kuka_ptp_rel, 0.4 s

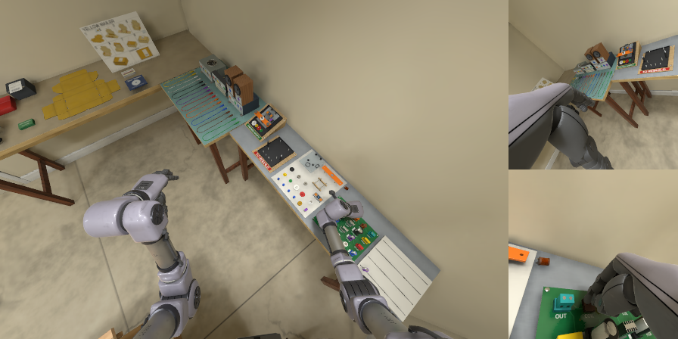R joints -1 13 65 -40 -66 109, 375 -514 44, 7 -21 -98, 0 -98 21, 0, tips 11 53 120, 20 46 124, 5 58 128, -11 41 62, -27 38 56. L joints 8 -1 139 2 -106 -9, 428 265 374, 7 6 -100, -99 15 -5, 96, tips 15 12 123, 26 -105 124, 5 -106 125, -16 -106 122, -40 -102 103. Torso joints 738. Base. Head -6 64. Camera 221 -6 930, 43 -4 -90, -10 -100 0

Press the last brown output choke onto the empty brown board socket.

R: PTP_REL {A1 -0.97, A2 0.40, A3 3.81, A4 1.20, A5 -2.22, A6 -1.95}
R: SET_thumb({thumb_x -1.2, thumb_y -0.4, thumb_z -1.5})
R: SET_little({little_x 0.0, little_y 0.8, little_z -1.2})
